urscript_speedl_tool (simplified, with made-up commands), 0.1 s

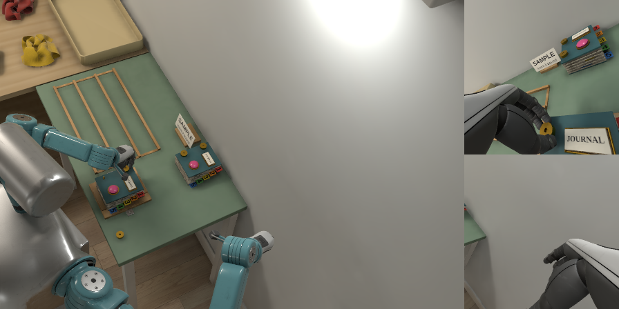R 227 1331 580, 0 100 1, 77 0 64, 72, tips 15 -12 123, 16 106 124, 6 44 74. L -181 1579 990, 0 100 0, -41 0 -91, 17, tips 15 -30 124, 24 -61 125, 7 -63 125. Base. Camera 1665, 10 82 56, 99 -12 0

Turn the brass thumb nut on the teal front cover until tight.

right: speedl(in_tool([0.000, 0.000, 0.000, 0.00, 0.00, 0.00]), a=5)
right: rq_move(65)
right: set_thumb([0.000, 0.000, 0.000])
right: set_index([0.000, 0.000, 0.000])
right: set_middle([0.000, 0.000, 0.000])
left: speedl(in_tool([0.001, 0.001, 0.003, 0.01, 0.00, 1.85]), a=5)
left: rq_move(250)
left: set_thumb([0.000, 0.000, 0.000])
left: set_index([0.000, 0.000, 0.000])
left: set_middle([0.000, 0.000, 0.000])
set_base([0.000, 0.000, 0.00])
